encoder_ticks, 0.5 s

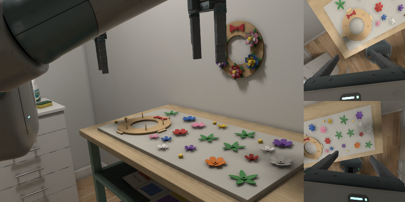R joints 111 13 -89 85 -70 97 -106, 594 6 324, 0 1 -100, 0 -100 -1, 128. L joints 17 113 -5 129 115 -86 34, 353 469 276, 0 0 -100, 0 -100 0, 128. Torso joints 681. Base. Camera 240 -704 401, 24 94 -23, 96 -27 -9
3311,2191,1038,3011,1252,3156,838,128,2242,3331,1992,3516,3358,1067,2432,128,681,0,0,2048

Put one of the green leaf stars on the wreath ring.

3313,2192,1038,3015,1252,3157,841,128,2251,3331,1987,3519,3359,1066,2433,128,681,12,85,2204
